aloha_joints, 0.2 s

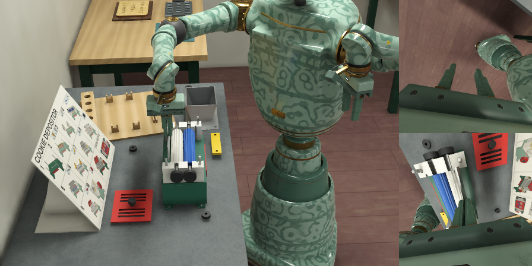R joints 102 13 -93 60 -121 112 -35, 592 -97 206, -2 -1 -100, 71 -70 -1, 2. L joints 169 78 -134 130 163 -129 65, 312 348 327, -1 1 -100, -52 -85 0, 42. Torso joints 326. Base. Camera 1516 937 1125, -60 -58 -56, -69 73 -2
[2.949, 1.359, -2.338, 2.269, 2.849, -2.252, 1.129, 0.39, 1.780, 0.228, -1.622, 1.040, -2.118, 1.953, -0.615, 0.02, 0.326, 0.000, 0.000, 0.000]

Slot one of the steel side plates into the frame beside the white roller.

[2.950, 1.359, -2.338, 2.271, 2.849, -2.252, 1.130, 0.39, 1.777, 0.227, -1.627, 1.043, -2.123, 1.951, -0.610, 0.00, 0.327, 0.000, 0.000, 0.000]
